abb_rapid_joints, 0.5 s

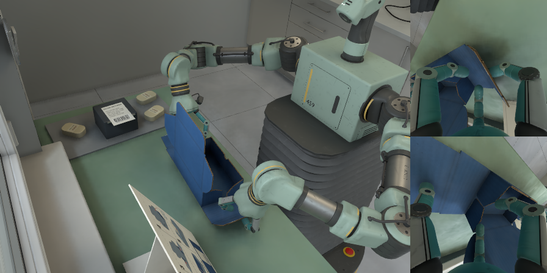R joints 69 51 -56 108 -114 101 119, 481 -176 58, 6 50 -86, 9 86 51, 99, tips 0 -91 143, 33 22 140, -34 24 141. L joints 76 41 -67 99 -114 102 109, 499 133 35, -4 -44 -90, 8 89 -44, 38, tips 0 27 132, 23 -14 133, -23 -13 133. Torso joints 180. Base. Camera 955 639 839, -43 -65 -63, -85 52 4
T_ROB_R: MoveAbsJ [68.7,50.8,-55.9,108.1,-113.8,100.6,118.9], vmax, fine, tool0;
T_ROB_R: g_MoveTo 98.7;
T_ROB_R: Set_thumb [0.0,-90.9,142.9];
T_ROB_R: Set_index [32.9,22.4,140.2];
T_ROB_R: Set_middle [-34.0,23.6,141.3];
T_ROB_L: MoveAbsJ [75.5,41.4,-67.3,99.1,-113.6,101.7,108.9], vmax, fine, tool0;
T_ROB_L: g_MoveTo 38.2;
T_ROB_L: Set_thumb [0.0,27.2,132.5];
T_ROB_L: Set_index [23.2,-13.9,132.5];
T_ROB_L: Set_middle [-23.4,-13.3,132.5];
Set_torso [179.8];
Set_base [0.0,0.0,0.0];

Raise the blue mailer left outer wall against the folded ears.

T_ROB_R: MoveAbsJ [65.7,51.1,-55.3,107.4,-112.6,98.3,118.0], vmax, fine, tool0;
T_ROB_R: g_MoveTo 102.0;
T_ROB_R: Set_thumb [0.0,-96.4,139.8];
T_ROB_R: Set_index [35.2,19.7,141.5];
T_ROB_R: Set_middle [-34.2,19.7,141.4];
T_ROB_L: MoveAbsJ [77.8,40.0,-70.6,99.2,-117.1,103.8,110.0], vmax, fine, tool0;
T_ROB_L: g_MoveTo 36.7;
T_ROB_L: Set_thumb [0.0,25.2,131.5];
T_ROB_L: Set_index [22.9,-13.8,132.4];
T_ROB_L: Set_middle [-23.8,-14.0,132.6];
Set_base [0.0,0.1,0.0];
